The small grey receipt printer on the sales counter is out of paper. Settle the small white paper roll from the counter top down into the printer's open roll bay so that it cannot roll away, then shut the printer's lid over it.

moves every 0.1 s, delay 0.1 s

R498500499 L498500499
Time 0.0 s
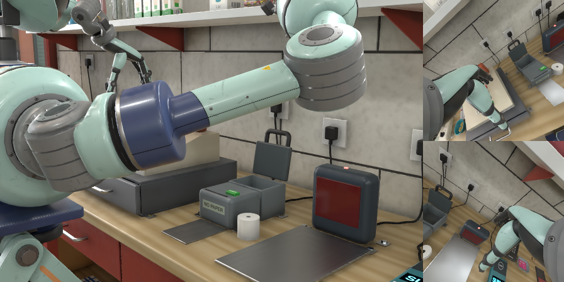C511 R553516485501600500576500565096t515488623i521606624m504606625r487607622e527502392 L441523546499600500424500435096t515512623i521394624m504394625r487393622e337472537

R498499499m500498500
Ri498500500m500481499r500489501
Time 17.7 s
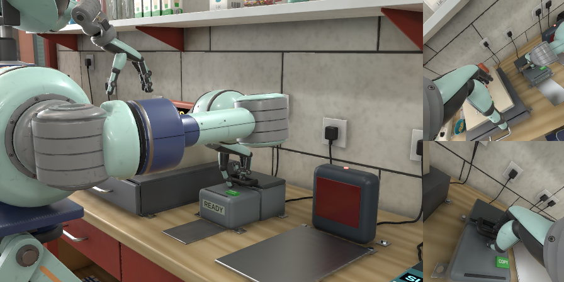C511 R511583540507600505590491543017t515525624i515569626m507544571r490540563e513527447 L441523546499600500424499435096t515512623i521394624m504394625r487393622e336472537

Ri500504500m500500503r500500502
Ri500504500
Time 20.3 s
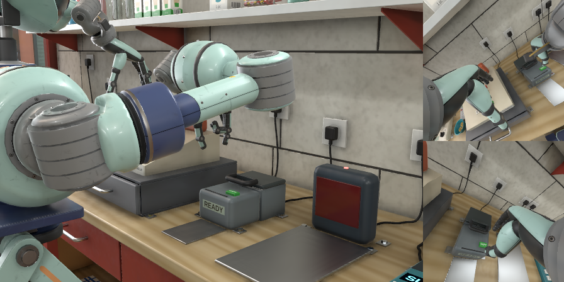C511 R497553527507600506590492543028t515517624i515577626m507544574r490540566e514509442 L441523546499600500424499435096t515512623i521394624m504394625r487393622e336472537

hold
hold
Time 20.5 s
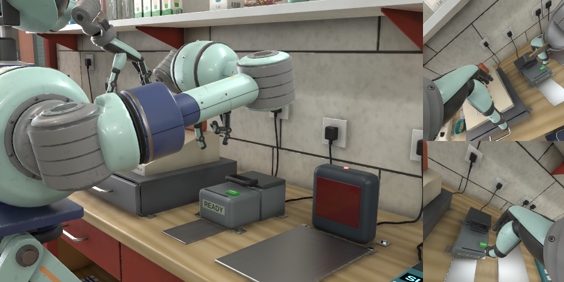C511 R497553527507600506590492543028t515517624i515577626m507544574r490540566e514509442 L441523546499600500424499435096t515512623i521394624m504394625r487393622e336472537

hold
hold
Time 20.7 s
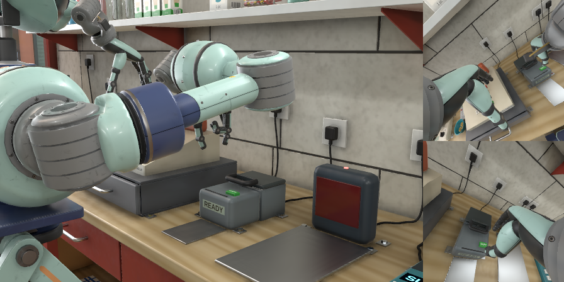C511 R497553527507600506590492543028t515517624i515577626m507544574r490540566e514509442 L441523546499600500424499435096t515512623i521394624m504394625r487393622e336472537

hold
hold
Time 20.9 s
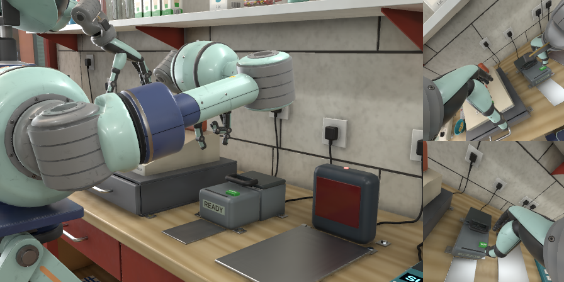C511 R497553527507600506590492543028t515517624i515577626m507544574r490540566e514509442 L441523546499600500424499435096t515512623i521394624m504394625r487393622e336472537

hold
hold
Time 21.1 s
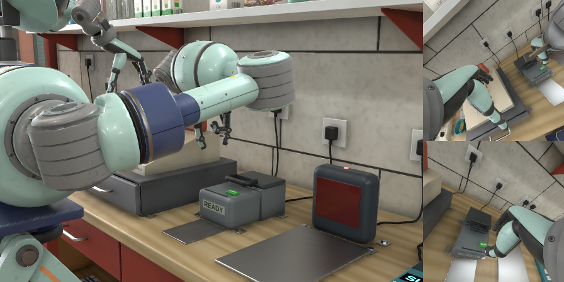C511 R497553527507600506590492543028t515517624i515577626m507544574r490540566e514509442 L441523546499600500424499435096t515512623i521394624m504394625r487393622e336472537

hold
hold
